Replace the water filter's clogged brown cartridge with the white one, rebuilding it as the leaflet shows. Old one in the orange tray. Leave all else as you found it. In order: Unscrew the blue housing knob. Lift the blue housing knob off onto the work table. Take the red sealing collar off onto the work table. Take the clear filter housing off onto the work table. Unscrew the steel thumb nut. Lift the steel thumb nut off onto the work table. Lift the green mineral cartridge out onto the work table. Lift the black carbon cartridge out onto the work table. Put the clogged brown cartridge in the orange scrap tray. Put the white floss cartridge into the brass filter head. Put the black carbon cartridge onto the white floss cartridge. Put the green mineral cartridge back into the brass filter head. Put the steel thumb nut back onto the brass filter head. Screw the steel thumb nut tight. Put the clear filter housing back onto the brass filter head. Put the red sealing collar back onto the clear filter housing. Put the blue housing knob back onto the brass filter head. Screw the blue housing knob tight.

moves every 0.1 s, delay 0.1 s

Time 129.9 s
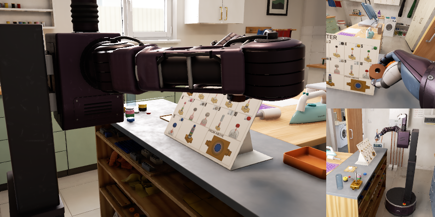C514 R557539464482582555595500531040t513512604i520565606m505565605r491535547l482535543e544508365

B501492501
B501495501
hold
hold
hold
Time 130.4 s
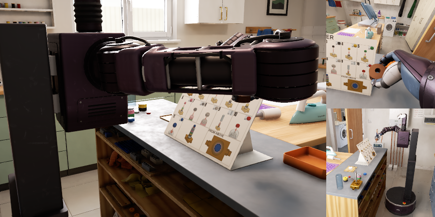C514 R558539462482582555595500531040t513512604i520565606m505565605r491535547l482535543e545508363

hold
hold
R509506503500501500500
R521513506500502500500
R534520510500503500500
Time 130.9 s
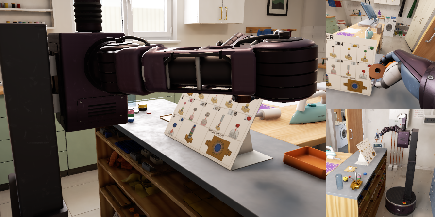C514 R561540463483582555595500530040t513512604i520565606m505565605r491535547l482535543e546509364

R543524512500503500500
R547527513500504500500
R548529513500504499500e510510519
R548528513500504499500e511508524
R548528513500504499500
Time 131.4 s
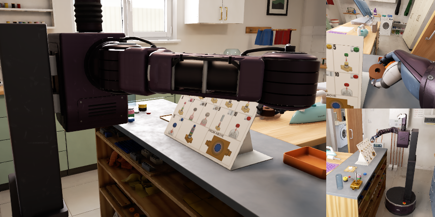C514 R584554469486582556597500525040t513512604i520565606m505565605r491535547l482535543e551514374

R548528513500505500500
R548528513500505500500
R548528513500505499500t503518497m499491498r500501499l500500499
R547529512500504499500
R541531511500504499500
